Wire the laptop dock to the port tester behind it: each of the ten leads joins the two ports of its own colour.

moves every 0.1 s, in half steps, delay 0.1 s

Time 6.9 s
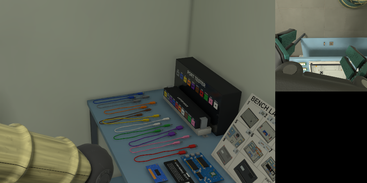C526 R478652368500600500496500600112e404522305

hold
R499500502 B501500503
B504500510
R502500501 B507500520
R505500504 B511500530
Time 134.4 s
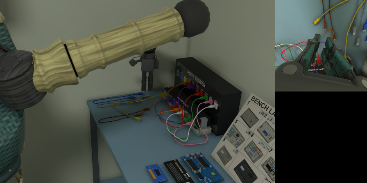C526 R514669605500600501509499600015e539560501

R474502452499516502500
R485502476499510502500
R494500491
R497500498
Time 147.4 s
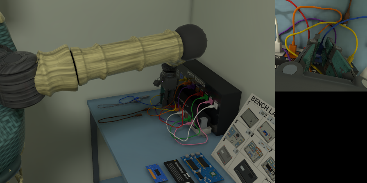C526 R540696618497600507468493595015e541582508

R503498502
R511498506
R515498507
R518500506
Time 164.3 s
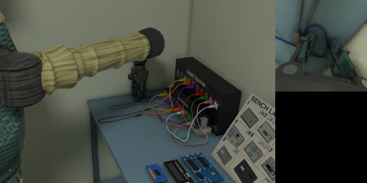C526 R508706659499600499444501583041e512598551

R494508498
R496512499500496500500
hold
R498510496497498500500
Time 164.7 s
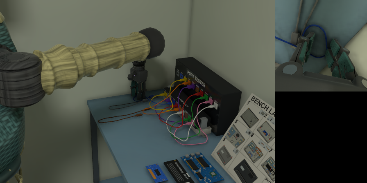C526 R507707659500600500441500581041e512598551

hold
hold
R498508496501500496500
R499508494504500491500e501480498
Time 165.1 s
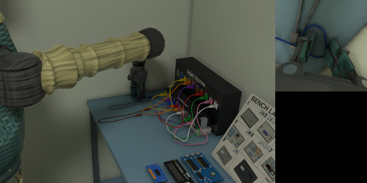C526 R507707659500600500441500580041e512598551

R499506494506500489500
R498506496504500491500
R498508496502500494500
R500508497
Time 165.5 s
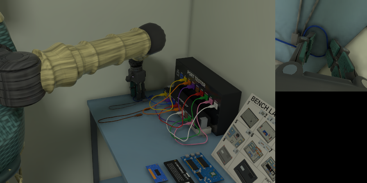C526 R507707659507600505441500581041e513593551

hold
hold
R500508497500500500490
R500508497500500500490
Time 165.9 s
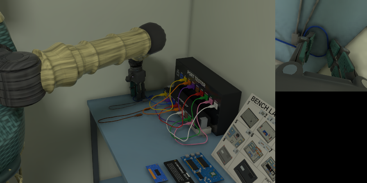C526 R507707659507600505441500581042e513593551

R498510499498500499490
R496510502498500499490
R497510500500500500490
R500510497500500500478
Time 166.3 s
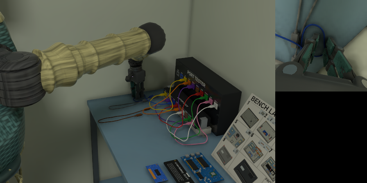C526 R506707659508600505441501581020e513593551

hold
R501508498
hold
hold
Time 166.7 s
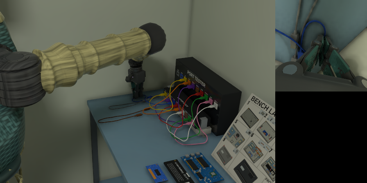C526 R507707658507600505441501581002e513593551

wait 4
R501500498
R500488497
R492476494501508498500
R480468487500520500500
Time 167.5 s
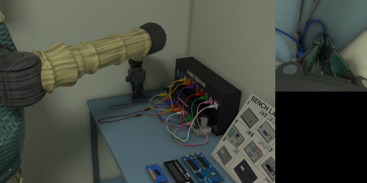C526 R507706658508600505441501581002e513592550

R472472481497532500500
R465486476496542502500
R461496475498546503500
R461496475499548504500
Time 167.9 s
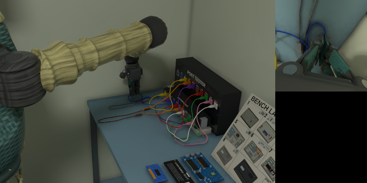C526 R501701654508600502460502592002e514586550

R461494475499548504500
R461494475499548504500
R466496479499540502500
R477498485499530502500
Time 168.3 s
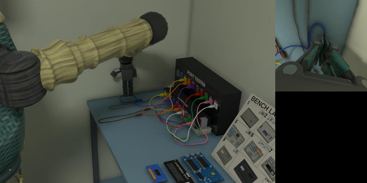C526 R493700649506600499495501600002e514582549

R486498492499518502500
hold
hold
hold
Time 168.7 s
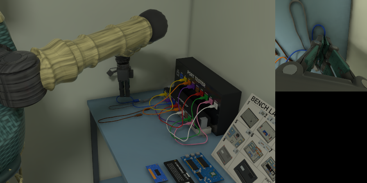C526 R489700647505600498510502599002e514580549

R498500499
R500494497500502500500
R502482497502504501500
R506460492502508501500
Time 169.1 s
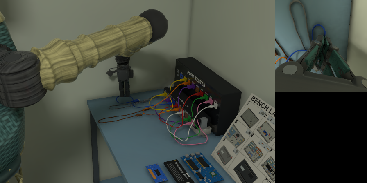C526 R489700647505600498511502599002e514580549

R509434484500512500500
R509422469500518500500
R505428448500526500500e522430454
R503448434499528502500e524440453
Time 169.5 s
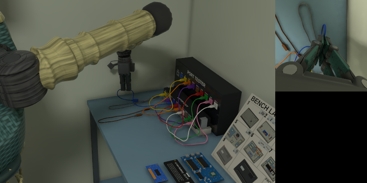C526 R491687643505600499520500598002e517571543

R497470432497524500500e523460457
R494488435497524500500e520468460
R495494438497522500500e518474463
R493494447499518502500
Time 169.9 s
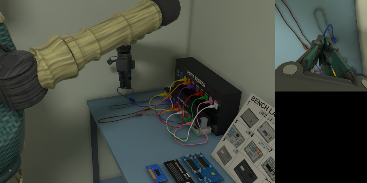C526 R490680629505600498538500592002e522560534

R493496460500514500500
R498498476498508499500
R500500490497504500500
hold
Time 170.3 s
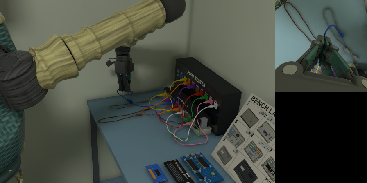C526 R489678620504600497548500588002e525557528

R500500500500500500500
hold
R500494503
R502486507
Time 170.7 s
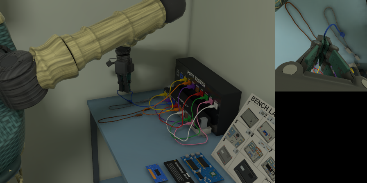C526 R489679620504600497548501588002e525557528

R507474513500502500500
R511462519500504500500
R511452519500504500500
R513450513501504498500
